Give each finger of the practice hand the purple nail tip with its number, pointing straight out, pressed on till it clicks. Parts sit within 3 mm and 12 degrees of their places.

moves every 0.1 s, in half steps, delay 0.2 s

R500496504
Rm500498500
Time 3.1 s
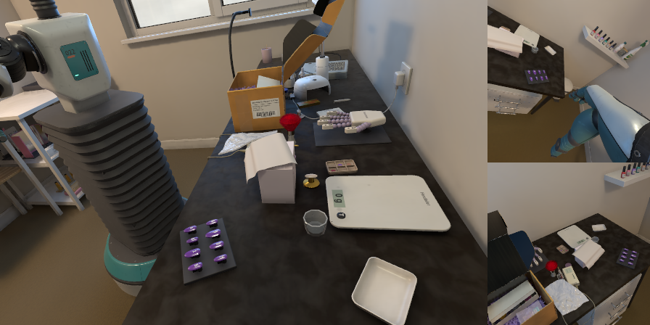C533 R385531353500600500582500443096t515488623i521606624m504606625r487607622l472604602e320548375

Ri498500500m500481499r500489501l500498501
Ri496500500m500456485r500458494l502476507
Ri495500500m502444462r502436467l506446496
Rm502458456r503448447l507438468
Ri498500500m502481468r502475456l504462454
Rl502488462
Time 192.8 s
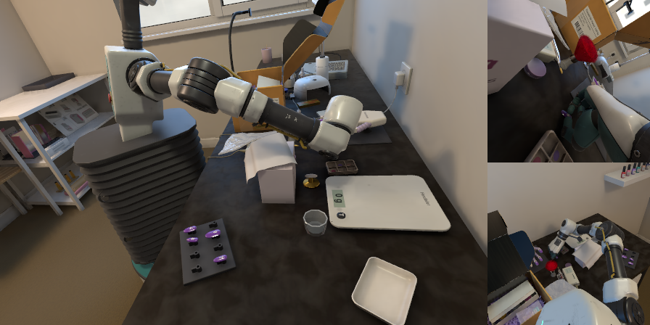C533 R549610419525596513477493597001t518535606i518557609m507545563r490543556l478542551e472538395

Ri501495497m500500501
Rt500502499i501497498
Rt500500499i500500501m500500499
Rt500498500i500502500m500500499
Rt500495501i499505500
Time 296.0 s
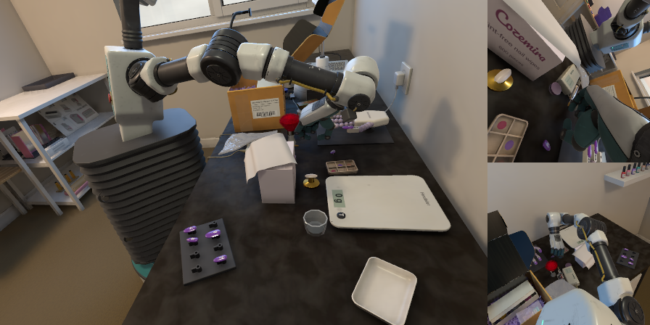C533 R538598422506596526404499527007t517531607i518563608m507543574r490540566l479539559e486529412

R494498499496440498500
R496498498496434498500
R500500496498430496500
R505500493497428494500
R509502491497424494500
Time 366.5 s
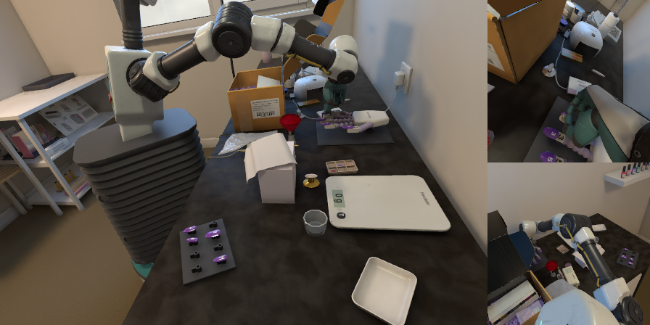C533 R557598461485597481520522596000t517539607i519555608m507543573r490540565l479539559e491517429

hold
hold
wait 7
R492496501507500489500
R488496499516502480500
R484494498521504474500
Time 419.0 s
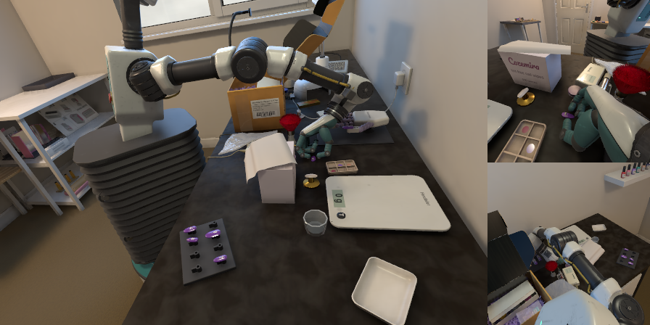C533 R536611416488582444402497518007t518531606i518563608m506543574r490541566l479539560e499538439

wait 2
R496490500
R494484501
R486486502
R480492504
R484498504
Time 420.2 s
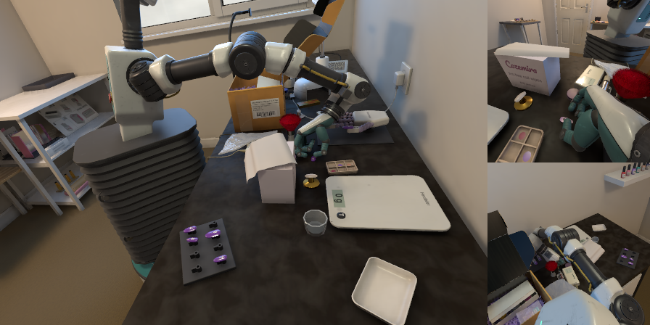C533 R534610416488582444402497518007t518531606i518563608m506543574r490541566l479539560e498534437

R498494500500498500500
R500492500500496500500
R506494499
R508496499
R506500499
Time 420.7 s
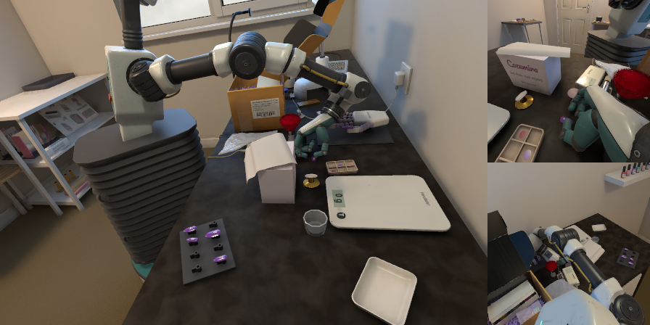C533 R535610416489582444401497516007t518531606i518563608m506543574r490541566l479539560e498535438

R500502500
R496502500
hold
hold
hold
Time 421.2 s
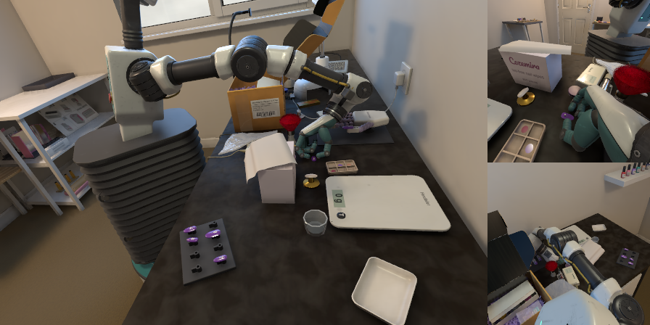C533 R536611416489582444401497516007t518531606i518563608m506543574r490541566l479539560e499537438

hold
Rt500505500i500495500
hold
R498496500i501495500
Ri501495500
Rt500498500i500499500
Rt500499498i500498498m500500499r500500499l500500499
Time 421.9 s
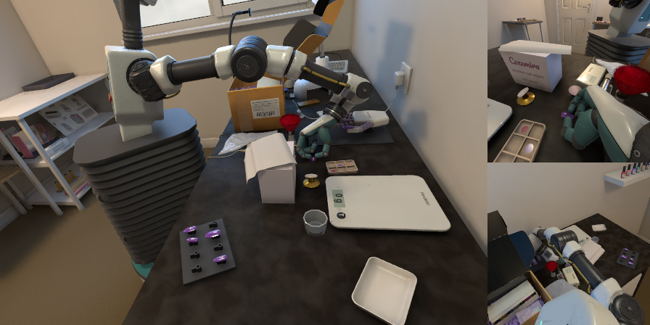C533 R536611416489582444401497516001t518535607i519558608m506543574r490541566l479539560e499537438

Rt500502498i500497498m500500497r500500497l500500497
Rt500504498i501496498
Rt500504499m500500497r500500497
Rt500503499m500500497r500500497l500500497
Rt500502499i500497499m500500497
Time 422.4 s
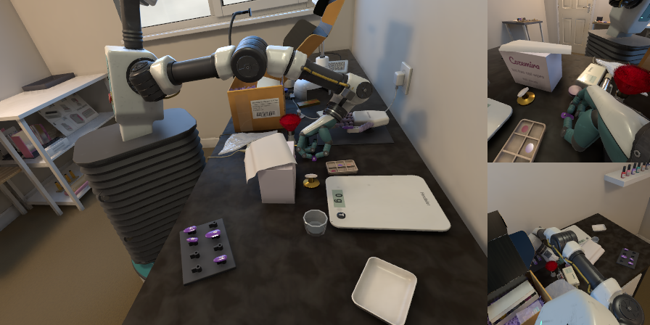C533 R536611416489582444401497516001t518534606i519557608m506543571r490540563l479539557e499537438

Rm500500497r500501498l500501498
hold
hold
R496492502508500499500
R496486502514500496500
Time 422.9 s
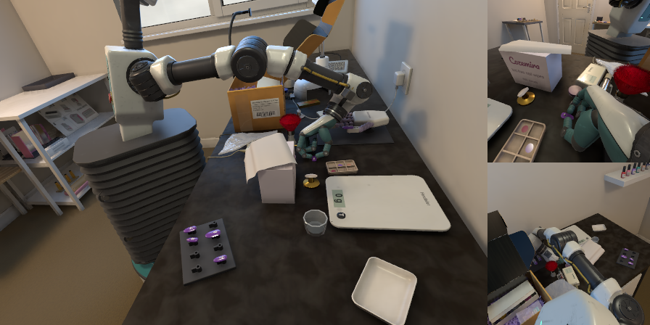C533 R536611416489582444401497516001t518534606i518557608m506543567r490541560l479540554e499537438

R496482502522500496500
R496484504525498493500
R495488507529498493500
R495488509533498492500
R495488509535496492500
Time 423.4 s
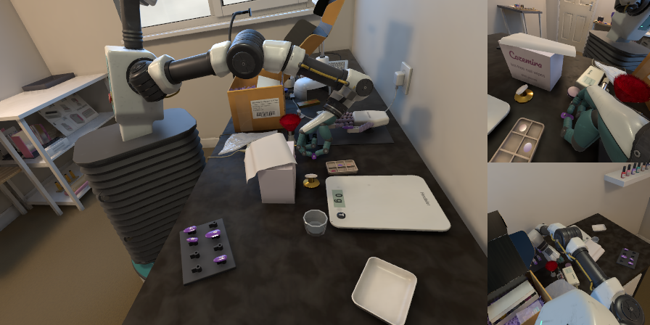C533 R536609417492591460401498515001t518534606i518557608m506543567r490541560l479540554e496531433

R497488508537496490500
R495490509537496490500
R495490509537496490500
R495492511535494492500
R497492510535494492500
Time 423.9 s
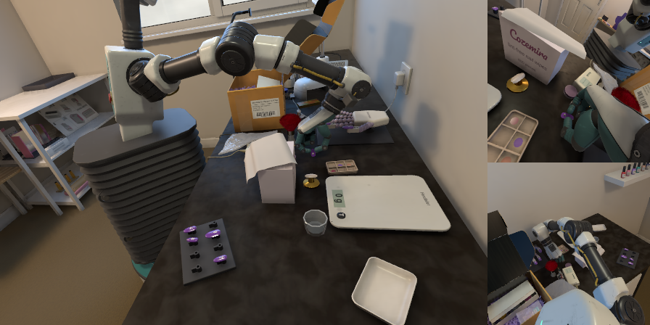C533 R536608420500599488401501512001t518534606i518557608m506543567r490541560l479540554e492527424

R497494510535494490500
R495494511533494490500
R495494513533492490500
R497494512533492490500
R497494512533490490500
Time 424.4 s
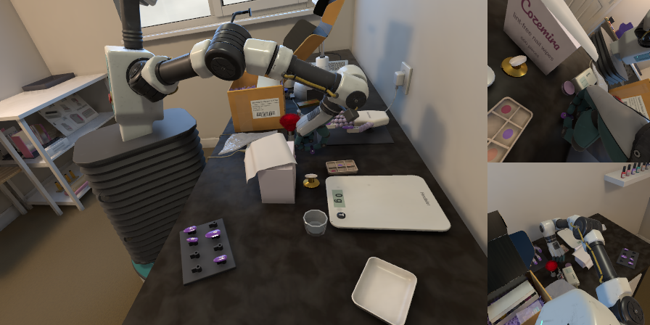C533 R536607424507598518400506507001t518534606i518557608m506543567r490541560l479540554e487527416

R495494513535490490500
R495496513535490490500
R495496511535490490500
R497498510535488490500
R495498509535488490500
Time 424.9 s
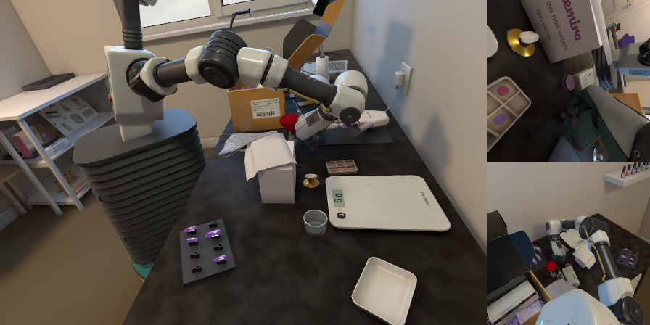C533 R536606428512586550401513501001t518534606i518557608m506543567r490541560l479540554e483530409

R495500509535488492500
R495500509535486492500
R497502510535486490500
R497500510535484490500
R497502510535484490500
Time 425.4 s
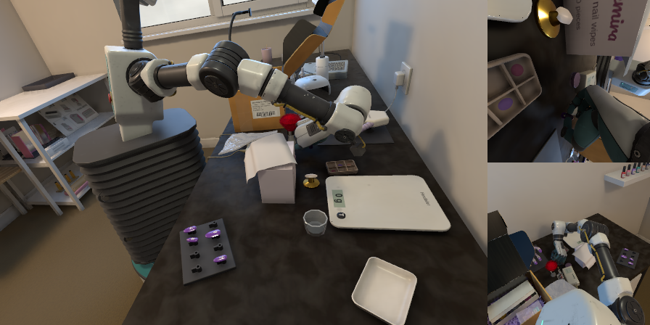C533 R536607431510565575402521495001t518534606i518557608m506543567r490541560l479540554e484535409

R497502510533484492500
R495500509522490496500
hold
R494494503502500498500
hold
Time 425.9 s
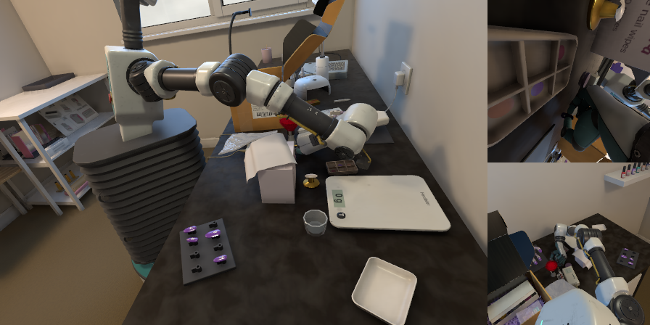C533 R536607434505547588404527491001t518534606i518557608m506543567r490541560l479540554e487542412

R496496500
hold
hold
hold
hold
R496498500
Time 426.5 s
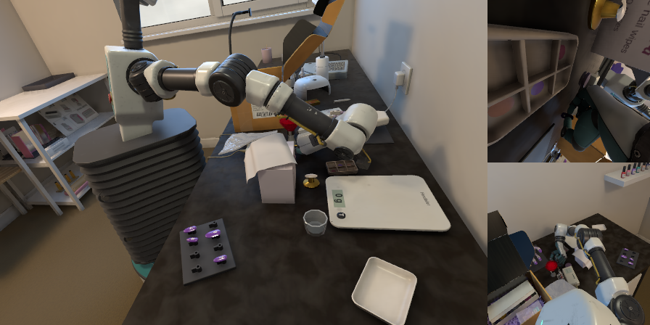C533 R536607434505546589404528491001t518534606i518557608m506543567r490541560l479540554e487542412

R496500500
R496500498498500502500
hold
R496496498498500502500
R496496498498502502500
R496496498496502502500
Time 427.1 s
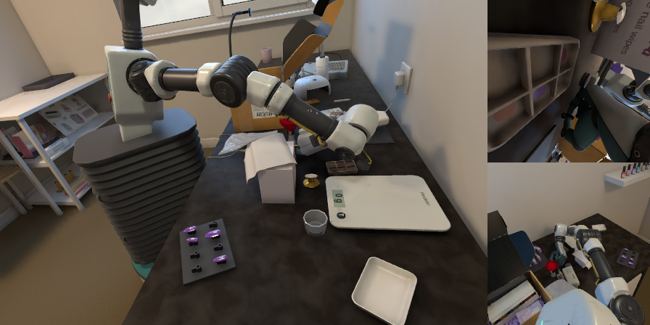C533 R536608433504547588404527490001t517534606i518557608m506543567r490541560l479540554e488543413

R496498498496502502500
R496496498496502502500
R494498499496502502500
R496496498496502502500
hold
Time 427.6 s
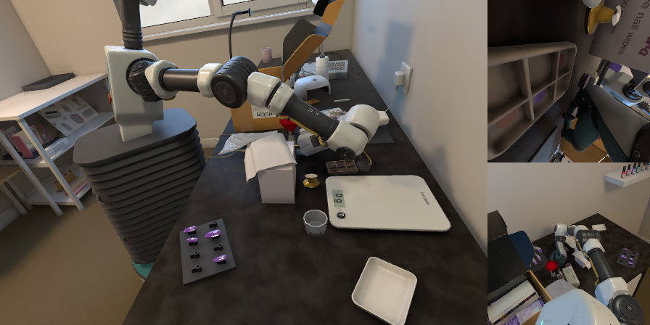C533 R537608432504550587403524491001t517534606i518557608m506543567r490541560l479540554e488543413

R496496500498502502500r500500499
Rm500501500
Ri501496498m500501499l500500499
hold
Rt501503499r499501499
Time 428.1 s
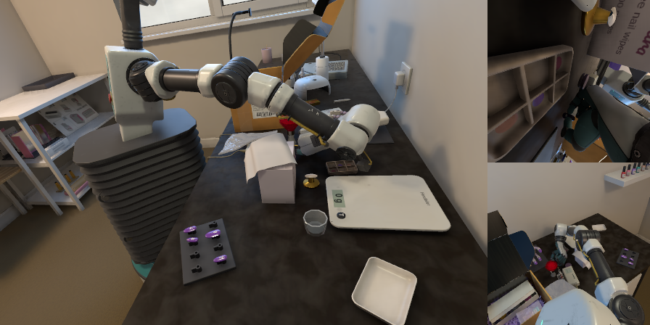C533 R537608432505551586403522492001t517534606i518557608m506544567r490541560l479540554e488544413

Rl500501499
Rm500500499
Rr500500499
R494496503498500500500t500504498
R494490501490504503500
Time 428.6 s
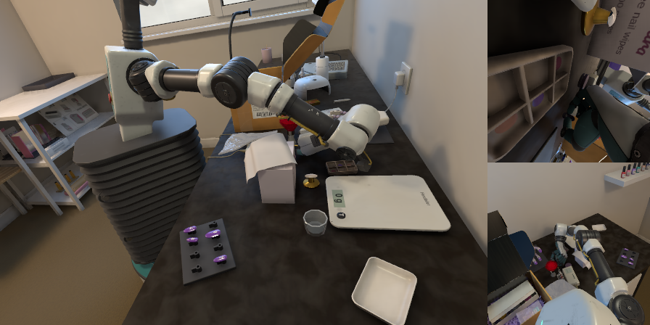C533 R537608432505551586403522492002t518534607i519556608m506544566r490542559l478541553e488544413

R494486501481508506500m500500499
R494486499471512507500r500501499
R494490499466512506500
R495490494464512506500
R495492492465512508500
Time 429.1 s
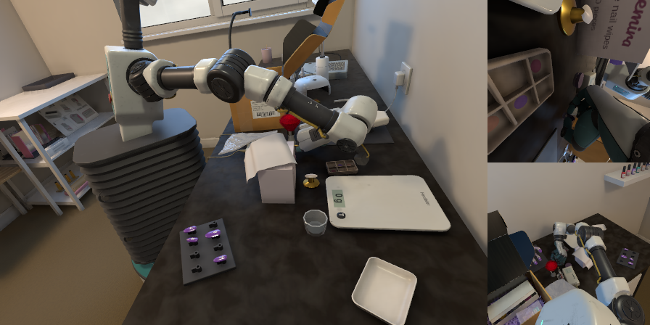C533 R536607431507563577402518495002t518534607i519556608m506544565r490542558l478541553e487539411

R495492492465514508500
R495494492463514508500
R497492490462512506500
R497494490463510508500
R497494492465510508500
